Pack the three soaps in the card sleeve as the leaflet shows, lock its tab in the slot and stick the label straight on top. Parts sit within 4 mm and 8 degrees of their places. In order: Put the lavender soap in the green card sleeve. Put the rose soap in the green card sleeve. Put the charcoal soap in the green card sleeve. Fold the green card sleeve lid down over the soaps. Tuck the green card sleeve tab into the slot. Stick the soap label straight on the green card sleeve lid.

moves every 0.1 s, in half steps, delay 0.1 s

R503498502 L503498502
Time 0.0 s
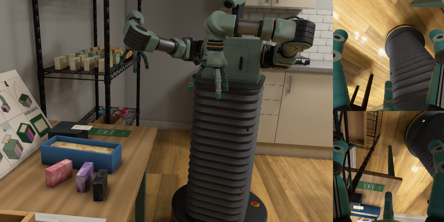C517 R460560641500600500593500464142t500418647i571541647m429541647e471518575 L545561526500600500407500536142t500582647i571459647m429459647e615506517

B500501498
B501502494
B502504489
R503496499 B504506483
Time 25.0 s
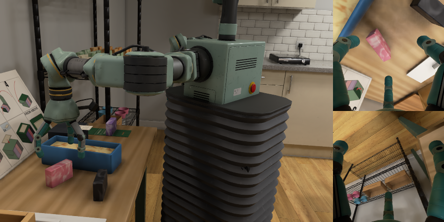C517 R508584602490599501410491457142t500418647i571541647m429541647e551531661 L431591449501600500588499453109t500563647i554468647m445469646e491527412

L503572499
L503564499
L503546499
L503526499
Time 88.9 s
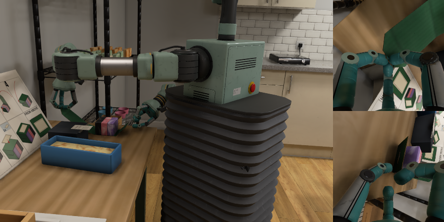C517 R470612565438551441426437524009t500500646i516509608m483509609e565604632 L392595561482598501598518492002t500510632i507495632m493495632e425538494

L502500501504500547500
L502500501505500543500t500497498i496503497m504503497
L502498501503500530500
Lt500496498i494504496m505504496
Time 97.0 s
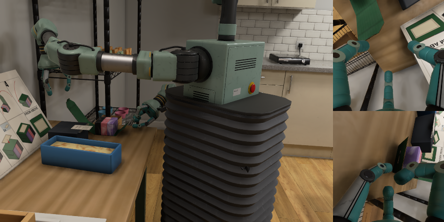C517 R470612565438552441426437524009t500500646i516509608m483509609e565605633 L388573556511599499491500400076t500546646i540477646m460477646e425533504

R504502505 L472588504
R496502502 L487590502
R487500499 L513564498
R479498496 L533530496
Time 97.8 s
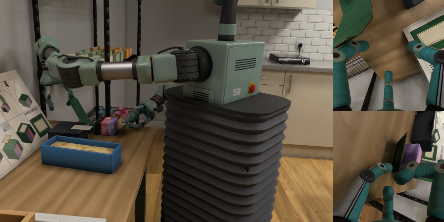C517 R466612565438552441426437524009t500500646i516509608m483509609e561604632 L390589556511599499492500400076t500546646i540477646m460477646e425544501

R467488504 L611478490
R470488503 L616486491500500496500
R476492502 L611496490500500493500e504502463
R480494502 L604502491498500492500e503504476
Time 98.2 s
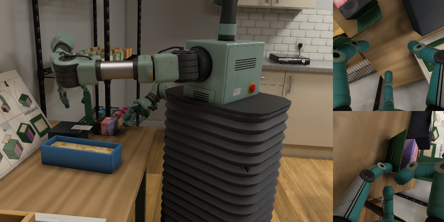C517 R459611566438552441426438524009t500500647i516509608m483509609e556602631 L407585554510599499491500400076t500546646i540477646m460477646e426541490

R486498501 L591508492498500492500e503512483
R490498501 L580510492498500492500e503510488
L569514495500500493500
L561520495500500493500
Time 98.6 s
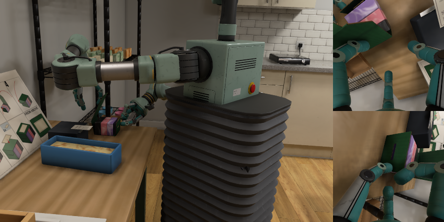C517 R456610566438552441426437524009t500500647i516509608m483509609e553601631 L423587553514599499492500400076t500546646i540477646m460477646e426542486

L553530497500500493500
L544536496500500493500
L537542497500500493500
Rt500501500 L530544497
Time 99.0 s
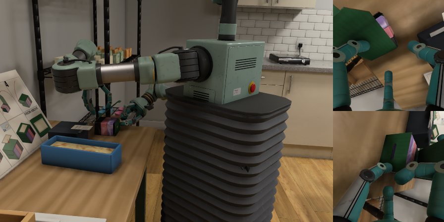C517 R456610566438551441426437524009t500500647i516509608m483509609e553600631 L432592552518598498492500400076t500546646i540477646m460477646e427545484

L523542497
L517538499499500497500
L510532499
L507526500i502499501
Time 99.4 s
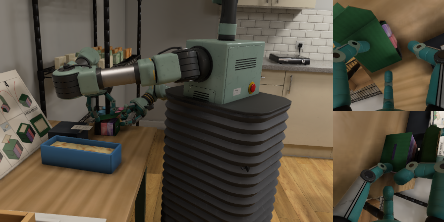C517 R456611566438551441426437524009t500500647i516509608m483509609e553600631 L436599552521598499492500400075t500546646i539477646m460477646e428550483

R500496500 L503518499
Ri501501500 L503512499
Li502500501
R503498499
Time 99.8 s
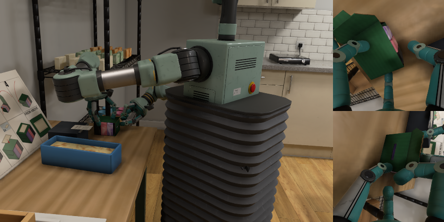C517 R456610566438551441426437524009t500500647i516509608m483509609e553600631 L437602552522598499492500400076t500546646i540477646m460477646e428552483

R513500501i500502501
R526500504
R546498502
R560492497i500500501 L503504499
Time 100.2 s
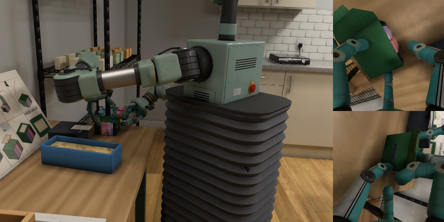C517 R457611566438551441426437524010t500500647i516510608m483509609e554601631 L437603552522597499492501400078t500546646i543477647m460477646e428552483

R567482487i500499500 Li497499500
R562468475
R546454463 Li496499500
R525444455e471496490 Li496499501
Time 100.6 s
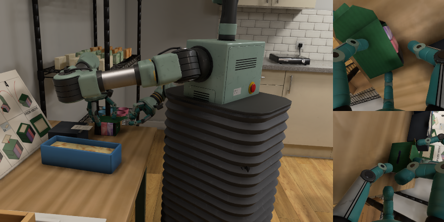C517 R467608565438551441426437524010t500501647i516510609m483509609e561602633 L437603552522597499492501400077t500546646i542477646m460477646e428552483

R502440454 Li496499501
R486446461 Li495499501
R485462475
Li494499501
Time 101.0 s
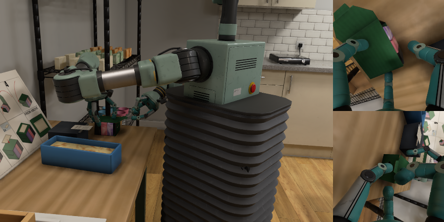C517 R469599557438551441426437524010t500501647i516510608m483509609e555601631 L437603552523597499492501400077t500546646i542477646m460477646e428552483

hold
Li493499501
hold
hold
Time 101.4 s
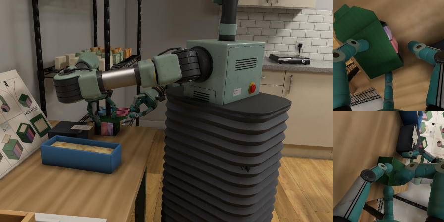C517 R468597556438552441426437524010t500501647i516510608m483509609e552600631 L437603552523597499491501400077t500546646i541477647m460477646e428552483

hold
R500498500
Li494498500
R499498502
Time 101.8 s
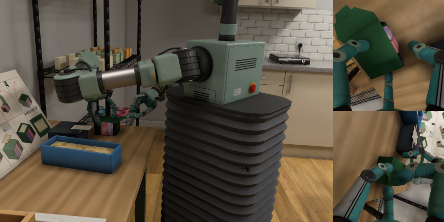C517 R468597556438552441426437524010t500501647i516510608m483509609e552600631 L437602552523597499491501400076t500546646i540477647m460477646e428552483

hold
hold
hold
R473490502 Li496498500
R447488506 L503502499i496498501
